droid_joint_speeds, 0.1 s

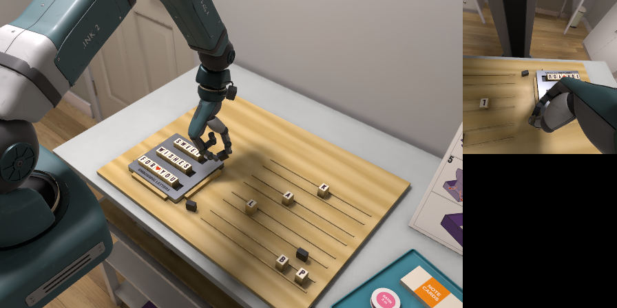R joints -14 61 88 47 -123, 528 77 898, 22 -47 -86, -73 51 -46, 8, tips 15 31 124, 15 64 125, 7 44 69. Torso joints 791. Base. Camera -41 -484 1627, 54 50 -68, 67 -74 -1

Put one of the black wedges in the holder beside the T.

[-0.26, 0.24, -0.47, 0.71, -1.40, 1.00, 0.000, 0.000, 0.000, 0.000, 0.000, 0.000, 0.000, 0.000, 0.000, 0.000, 0.000, 0.000, 0.00]
